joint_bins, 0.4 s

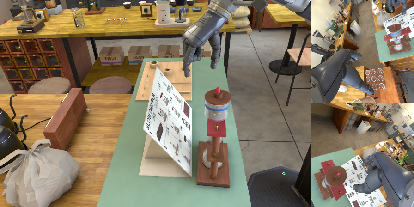R joints -61 89 61 62 -70 -77 -8, 594 91 1267, 1 0 -100, 98 19 1, 43, tips 15 7 125, 15 87 126, 6 43 74, -10 40 66, -22 39 60. L joints 92 94 -42 110 98 -98 22, 362 369 1349, 0 0 -100, -100 0 0, 96, tips 15 12 123, 21 -106 124, 4 -106 125, -13 -107 122, -28 -104 102. Torso joints 738. Base. Camera 827 661 1613, -14 -79 -60, -97 24 -8

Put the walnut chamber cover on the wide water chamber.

149 130 136 130 137 131 103 125 128 128 128 128 128 128 128 128 128 128 128 128 128 128 128 129 127 128 128 128 128 127 255 128 128 128 128 128 128 128 128 128 128 128 128 128 128 128 129 128 128 128
